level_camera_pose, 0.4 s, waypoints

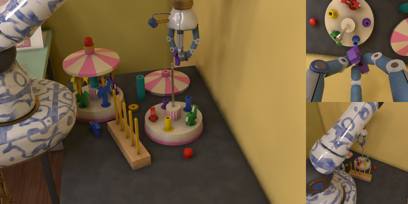R 67 518 1050, 0 100 0, 24 0 97, 15, tips 0 -14 146, 17 10 148, -11 4 146. Base. Camera 759, -2 55 84, 100 4 0
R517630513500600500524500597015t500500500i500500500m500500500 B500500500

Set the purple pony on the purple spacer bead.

R505640516499600500559501580000t500502499i494496497m503501499
